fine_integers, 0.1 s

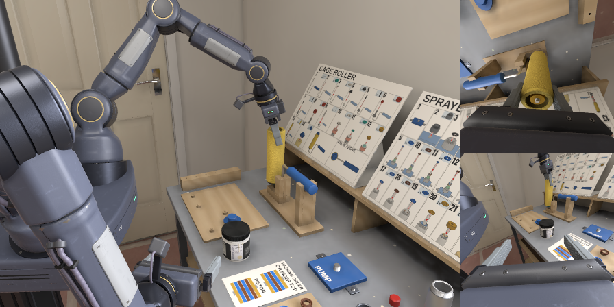R 348 -215 954, 25 93 -26, 97 -26 0, 110. L 589 277 1011, 27 0 -96, 0 100 0, 55. Base. Camera 441 -776 1424, 0 92 -40, 100 -1 -3
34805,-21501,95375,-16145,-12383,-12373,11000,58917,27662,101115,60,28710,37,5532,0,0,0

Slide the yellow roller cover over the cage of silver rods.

34827,-21489,95390,-16150,-12382,-12365,11000,58905,27665,100557,60,28701,43,6932,4,4,0
